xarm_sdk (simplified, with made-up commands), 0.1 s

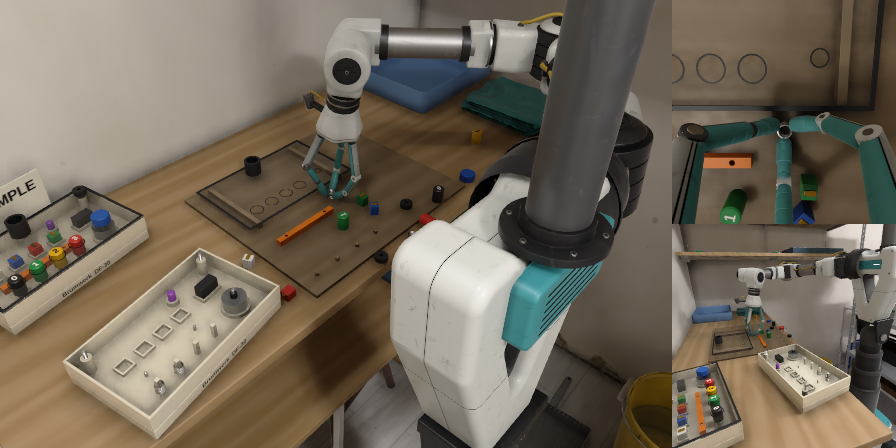R 531 -284 25, 14 0 -99, -48 -88 -7, 12, tips 0 -11 200, 11 6 200, -11 7 199. Base. Camera -127 376 711, 54 -55 -64, -71 -70 0
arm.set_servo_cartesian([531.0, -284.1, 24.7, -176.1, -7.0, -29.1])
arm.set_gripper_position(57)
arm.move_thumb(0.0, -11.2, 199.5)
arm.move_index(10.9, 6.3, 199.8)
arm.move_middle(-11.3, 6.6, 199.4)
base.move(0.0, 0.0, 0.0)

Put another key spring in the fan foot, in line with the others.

arm.set_servo_cartesian([531.1, -283.6, 27.4, -176.1, -6.9, -29.3])
arm.set_gripper_position(0)
arm.move_thumb(0.0, -5.2, 197.5)
arm.move_index(3.3, 1.5, 196.5)
arm.move_middle(-4.0, 1.9, 196.7)
base.move(-0.1, 0.1, 0.0)
